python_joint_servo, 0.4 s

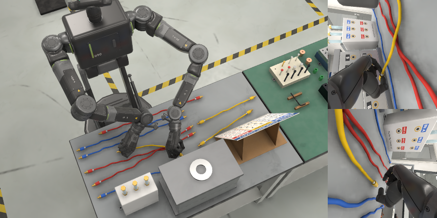R joints 79 -1 -117 73 53 -108 86, 460 -97 32, -25 -66 -71, 93 -35 0, 12, tips 17 28 106, 17 66 107, 6 43 74, -10 40 66, -22 39 60. L joints 77 36 -110 86 11 -29 27, 613 161 37, 63 31 -71, -44 90 0, 4, tips 18 -33 106, 18 -60 108, 6 -45 63, -10 -42 56, -22 -42 51. Torso joints 341. Base. Camera 1213 -183 1745, -45 19 -87, 41 91 -1
right.servo_j([1.377, -0.022, -2.034, 1.273, 0.932, -1.880, 1.509])
right.gripper.move(0.012)
right.move_thumb(0.017, 0.028, 0.106)
right.move_index(0.017, 0.066, 0.107)
right.move_middle(0.006, 0.043, 0.074)
right.move_ring(-0.010, 0.040, 0.066)
right.move_little(-0.022, 0.039, 0.060)
left.servo_j([1.350, 0.632, -1.916, 1.500, 0.195, -0.506, 0.479])
left.gripper.move(0.004)
left.move_thumb(0.018, -0.033, 0.106)
left.move_index(0.018, -0.060, 0.108)
left.move_middle(0.006, -0.045, 0.063)
left.move_ring(-0.010, -0.042, 0.056)
left.move_little(-0.022, -0.042, 0.051)
torso.move(0.341)
base.move(0.000, 0.000, 0.000)

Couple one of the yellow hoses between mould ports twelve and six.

right.servo_j([1.358, 0.006, -2.113, 1.378, 0.807, -1.774, 1.484])
right.move_thumb(0.017, 0.027, 0.106)
right.move_index(0.017, 0.065, 0.107)
right.move_middle(0.006, 0.044, 0.074)
left.servo_j([1.351, 0.632, -1.917, 1.500, 0.196, -0.506, 0.479])
left.gripper.move(0.000)
left.move_thumb(0.018, -0.038, 0.103)
left.move_index(0.019, -0.054, 0.105)
left.move_middle(0.006, -0.045, 0.062)
